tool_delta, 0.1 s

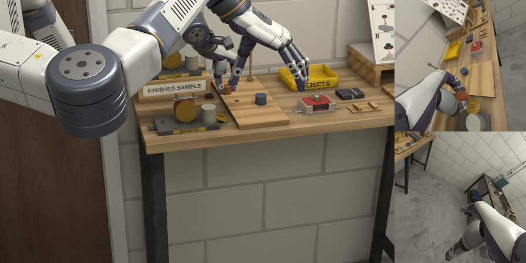R 116 415 997, 0 100 0, 100 0 -9, 96, tips 15 -12 123, 21 106 124, 4 106 125, -13 107 122, -28 104 102. L 69 655 1527, 1 100 0, -71 1 -71, 20, tips 16 -28 124, 24 -63 126, 6 -64 125, -10 -42 56, -22 -41 51. Base. Camera 757, -1 46 89, 100 2 0

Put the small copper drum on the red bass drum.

R500500500t500500500 L473541483499499479485t502482495i498510497m500508497r500499499l500499499 B500500500
